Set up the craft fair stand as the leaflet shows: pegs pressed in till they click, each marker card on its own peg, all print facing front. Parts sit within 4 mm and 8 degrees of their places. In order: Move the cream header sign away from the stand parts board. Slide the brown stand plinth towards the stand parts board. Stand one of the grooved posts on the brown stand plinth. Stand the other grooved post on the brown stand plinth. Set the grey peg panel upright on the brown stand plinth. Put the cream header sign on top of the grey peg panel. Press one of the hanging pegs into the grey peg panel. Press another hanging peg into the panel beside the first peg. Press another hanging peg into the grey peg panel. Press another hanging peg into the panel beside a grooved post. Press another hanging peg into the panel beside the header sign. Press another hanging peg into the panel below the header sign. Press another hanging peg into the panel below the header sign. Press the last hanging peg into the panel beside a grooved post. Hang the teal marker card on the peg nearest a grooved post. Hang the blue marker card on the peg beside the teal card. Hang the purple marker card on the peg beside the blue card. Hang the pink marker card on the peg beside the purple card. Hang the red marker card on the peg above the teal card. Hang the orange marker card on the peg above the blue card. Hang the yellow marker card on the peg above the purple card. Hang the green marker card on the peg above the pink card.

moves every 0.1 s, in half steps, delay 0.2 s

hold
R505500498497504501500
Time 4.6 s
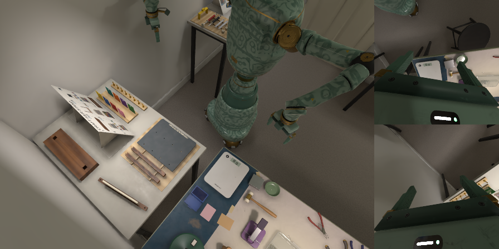C560 R450721533499600500532500405110e489665595 L609740374501600500549500413110e667653402

R512502489494510504500
R515504486494514506500
R513502487494512504500 L502498501
R509500493495508502500
hold
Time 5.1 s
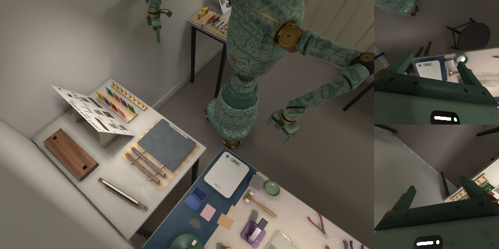C560 R453722530496600496524497403110e490667597 L609740374501600500549500413110e667653402

hold
hold
B501499501
B502498505
B504496510
B507493515
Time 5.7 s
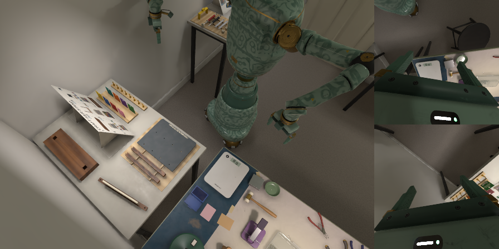C560 R453722530495600495523496403110e489667597 L609740374501600500549500413110e667653402

B510491520
B512489525
B514487529
B516485534
B518483539
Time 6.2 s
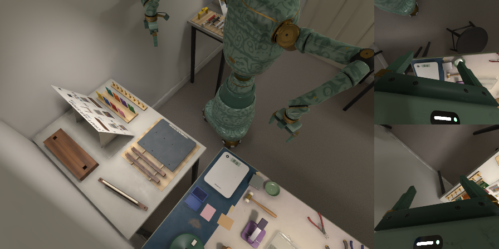C560 R446722520496600495530496405110e476667589 L613740376501600500555500417110e669653410

B520481543
B522479547
B524478551
B526476554
B528475558
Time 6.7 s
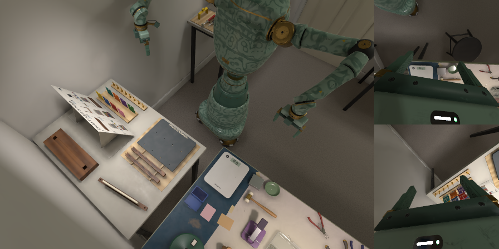C560 R434722499497600494545496411110e451667570 L622740383501600500568500426110e672653425

B529474561
B531473563
B532472565
B533471567
B533470569
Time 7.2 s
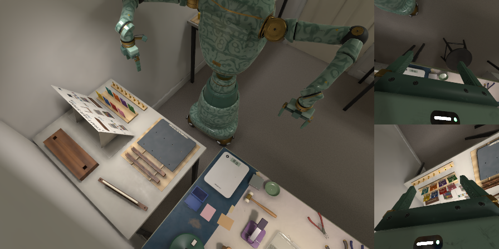C560 R423722465498600493563496423110e423667538 L632740394501600500583500444110e671653447

B534469571
B535469572
B535470572
B535470572
B536469572
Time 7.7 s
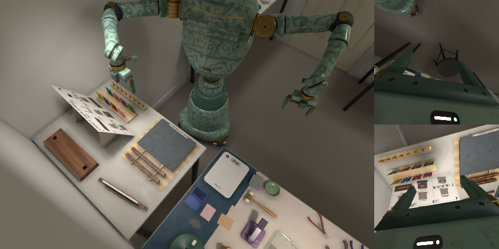C560 R419722423500600493581496442110e401667493 L640740410501600500594499467110e664653471

B535469572
B534470571
B534470570
B533471567
B532471566
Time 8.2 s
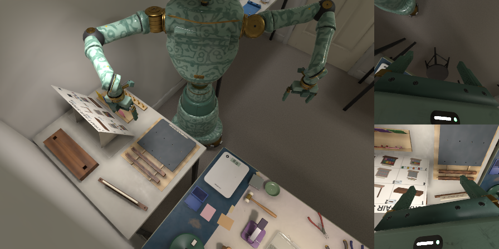C560 R429722377502600494595496468110e391667444 L643740429500600500600500496110e650653493

B531472564
B530473562
B528475559
B526476555
B525477552
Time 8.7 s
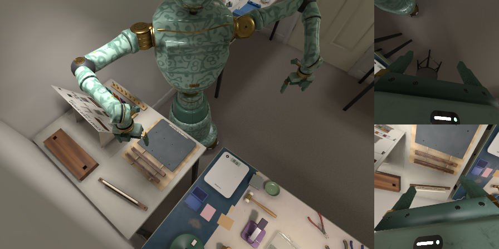C560 R444722347503600494599496490110e393667400 L642740443500600501598499518110e634653508

B523479548
B521481544
B519482540
B517484536
B515486531
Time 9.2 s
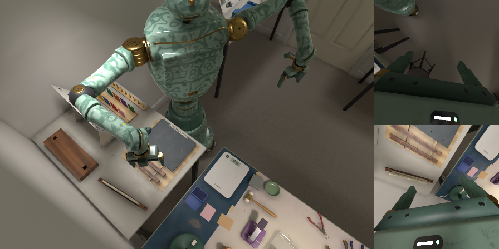C560 R462722324504600495600496508110e402667368 L639740455500600501594500535110e619653517

B513488526
B511490522
B508493517
B505495512
B503497507
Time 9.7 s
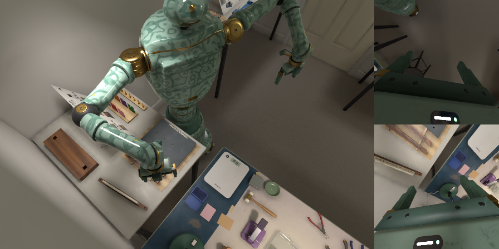C560 R474722312505600495598496518110e409667351 L637740461500600501589500545110e611653520

hold
hold
hold
hold
E488499
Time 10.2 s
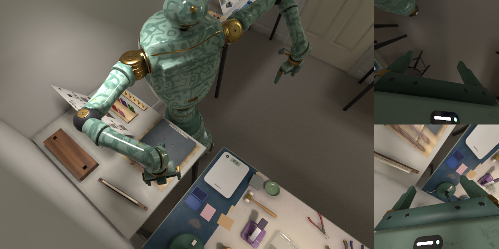C560 R476722311505600495598496520110e410667349 L636740462500600501589500546110e610653521

E464496
E432491
E399487
E373484
E357483
E353482
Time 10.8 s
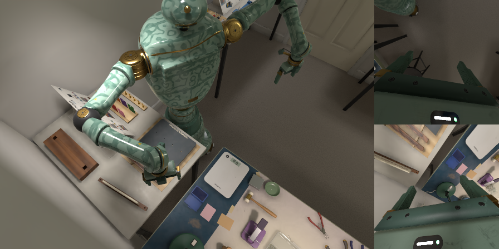C560 R476722311505600495598496520110e410667349 L636740462500600501589500546110e610653521

E360483
E379485
E408489
E443493
hold
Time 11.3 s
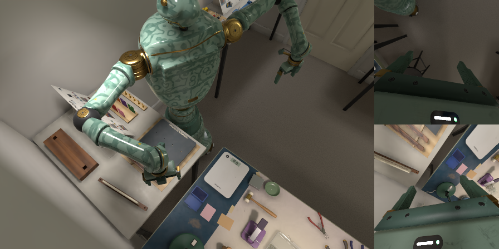C560 R476722311505600495598496520110e410667349 L636740462500600501589500546110e610653521

hold
hold
hold
hold
hold
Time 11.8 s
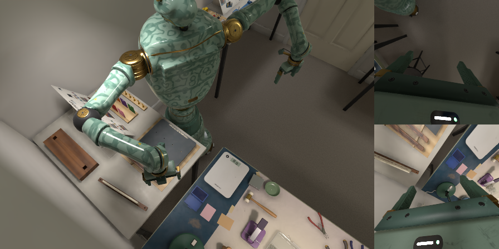C560 R476722311505600495598496520110e410667349 L636740462500600501589500546110e610653521

hold
R500502500500502500500
R500508500501508498500
R497516500504514495500
R496526499506524492500e493528502
R494536498508532491500e488538505
R488546498509540489500e482540509
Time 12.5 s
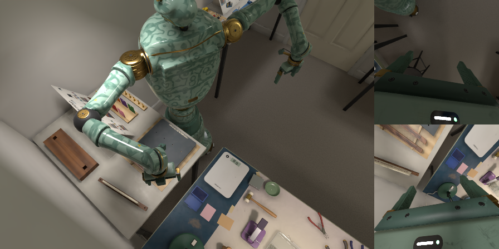C560 R476725310508600497599493509110e409670350 L636740462500600501589500546110e610653521

R484552497509550489500e480546512
R477558496512558489500e476552516
R467564496513564490500e471550523
R459568497515570492500e470552527
R449568496516574493500e466550532
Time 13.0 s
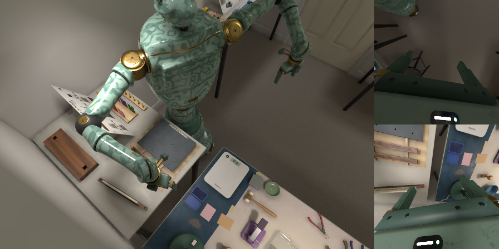C560 R469742309518598502587485454110e403683353 L636740462500600501589500546110e610653521

R437568497515576494500e463544535
R427568497514578499500e462540539
R420564499513580500500e461530541
R413560501512578502500e461524541
R411552501510574503500e464518540
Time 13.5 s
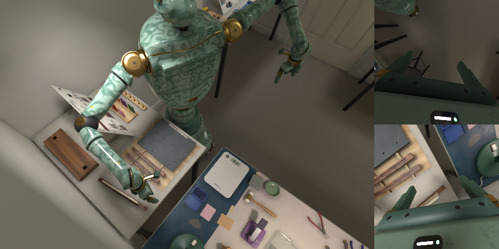C560 R453759309523597502540492409110e394694363 L636740462500600501589500546110e610653521

R412544503509570505500e467510537
R414536504506564505500e470504533
R421530505505558507500e474500528
R429524504502550507500e477498525
R439518504502540507500e482498522
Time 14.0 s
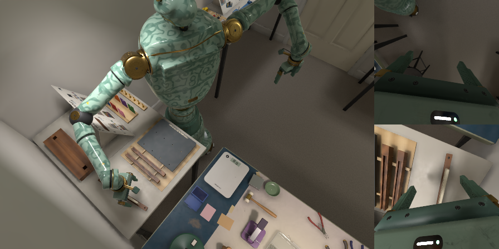C560 R428772309517598496473501404110e385696372 L636740462500600501589500546110e610653521

R451510503502532504500e486498517
R465506502500524503500
R479506503500514503500
hold
R497500500
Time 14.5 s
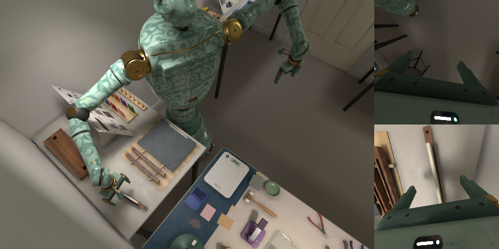C560 R418774310513599493452500413110e382696376 L636740462500600501589500546110e610653521

hold
hold
R502500501500500500460
R502498501500500500460
R500498500500500500460
R500500500500500500460
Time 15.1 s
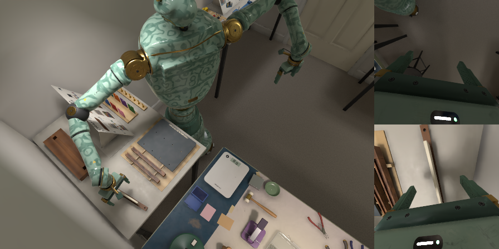C560 R417774310513599493451500413087e382696376 L636740462500600501589500546110e610653521

R500500500500500500468
hold
hold
hold
hold
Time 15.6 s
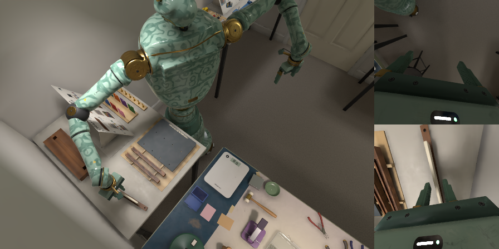C560 R417774310513599493451500413030e382696376 L636740462500600501589500546110e610653521

hold
R500516503
R502534504
R502542504
R503540503
R502538504
R502534504498502499500
R502520504
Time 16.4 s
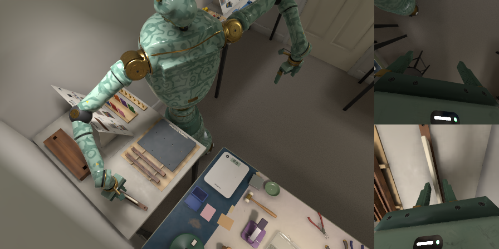C560 R418783311513599493451500413030e384702376 L636740462500600501589500546110e610653521

hold
hold
hold
R500500500502500501470
hold
hold
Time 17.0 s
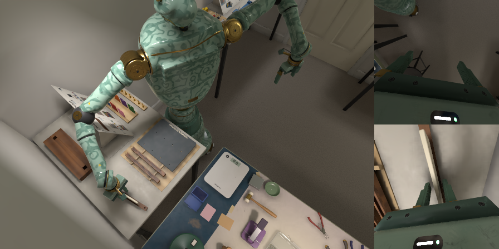C560 R418787311513599493450500413029e385703376 L636740462500600501589500546110e610653521

hold
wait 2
R500486497
R500466490499498502500
R506462468499494502500
R514478436500490500500
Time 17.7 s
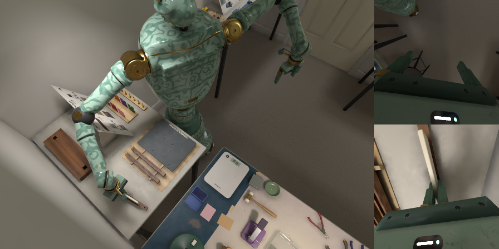C560 R418784310512599493451500413008e384702376 L636740462500600501589500546110e610653521

R519492412500486500500
R521496406498486499500
R518504419497488500500
R512516442499490502500
R506524468499494502500
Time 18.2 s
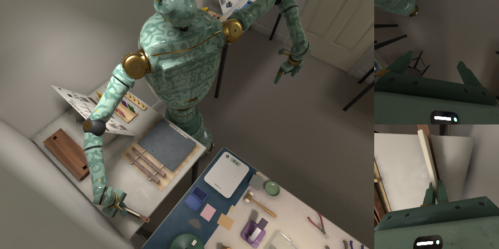C560 R423782288514599495462501407008e403706361 L636740462500600501589499546110e610653521

R501528486
R500522497
R499510502
hold
hold
